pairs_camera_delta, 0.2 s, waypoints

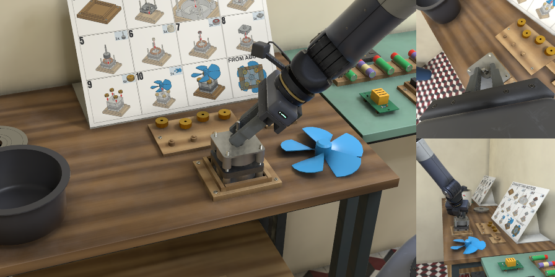R 52 -8 1220, -68 59 45, 5 -57 82, 24. Base. Camera 772, 1 -83 -56

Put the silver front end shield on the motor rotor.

position x=-1 y=+0 z=+0 rotation rx=+0.0 ry=+0.0 rz=+0.0 grip=+10 | base forward=+0 left=+0 turn_left=+0.0
